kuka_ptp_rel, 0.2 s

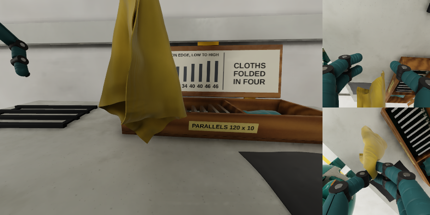R joints 149 38 -90 81 132 -95 109, 405 37 343, 1 -1 -100, 81 -58 2, 0, tips 0 -9 146, 12 2 147, -12 1 147. L joints 137 103 -115 115 -53 72 30, 404 296 178, 1 -38 -92, 100 0 1, 47, tips 0 33 146, 12 -32 147, -12 -32 146. Torso joints 441. Base. Head 5 16. Camera 197 8 177, 96 8 -28, 9 -100 0

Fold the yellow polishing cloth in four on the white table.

R: PTP_REL {A1 0.66, A2 0.07, A3 -0.90, A4 -0.02, A5 0.74, A6 0.26, A7 5.78}
R: GRIP(0.5)
L: PTP_REL {A1 -0.76, A2 -0.06, A3 0.89, A4 0.80, A5 3.08, A6 -2.78, A7 -0.45}
L: GRIP(48.6)
L: SET_thumb({thumb_x 0.0, thumb_y 1.0, thumb_z 0.0})
L: SET_middle({middle_x 0.0, middle_y -1.3, middle_z 0.0})
